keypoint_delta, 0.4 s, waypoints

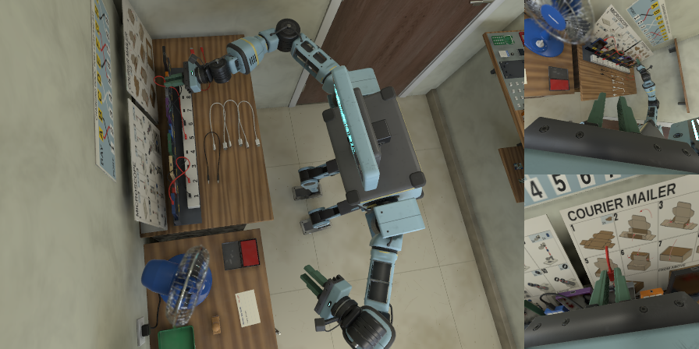R -218 1236 718, -95 29 -12, -12 0 99, 11. L 242 1005 13, -55 53 65, 20 -67 72, 22. Base. Camera 1436, 11 95 28, 99 -11 0

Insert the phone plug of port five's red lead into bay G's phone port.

R500503500499501511502501490 L500500500
